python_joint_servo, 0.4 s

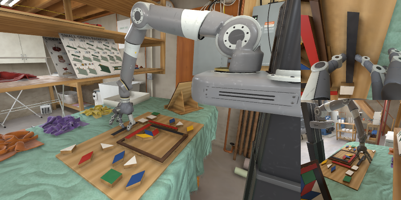R joints 2 66 -10 88 14 29 -28, 647 -99 834, 5 -1 -100, 99 -9 5, 23, tips 0 -25 176, 30 111 167, 0 22 178, -30 111 167. Torso joints 932. Base. Camera 37 599 1259, 50 -83 -26, -86 -51 -2
arm.servo_j([0.041, 1.149, -0.171, 1.535, 0.244, 0.505, -0.485])
arm.gripper.move(0.023)
arm.move_thumb(0.000, -0.025, 0.176)
arm.move_index(0.030, 0.111, 0.167)
arm.move_middle(0.000, 0.022, 0.178)
arm.move_ring(-0.030, 0.111, 0.167)
torso.move(0.932)
base.move(0.000, 0.000, 0.000)

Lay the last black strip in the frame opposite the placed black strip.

arm.servo_j([0.044, 1.035, -0.152, 1.641, 0.197, 0.503, -0.555])
arm.gripper.move(0.008)
arm.move_thumb(0.000, -0.023, 0.175)
arm.move_middle(0.000, 0.018, 0.178)
